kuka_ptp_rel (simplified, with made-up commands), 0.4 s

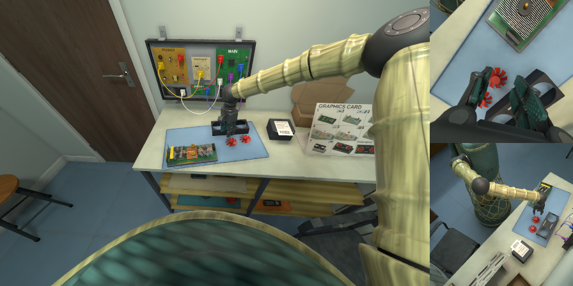R joints 118 6 49 92 -57 -56 107, 735 116 117, -1 0 -100, 66 75 0, 47. Torso joints 716. Camera 127 21 680, 65 18 -74, 27 -96 0

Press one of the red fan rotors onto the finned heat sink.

PTP_REL {A1 -1.33, A2 5.63, A3 -1.82, A4 -2.58, A5 -0.60, A6 -1.33, A7 -6.90}
GRIP(52.8)
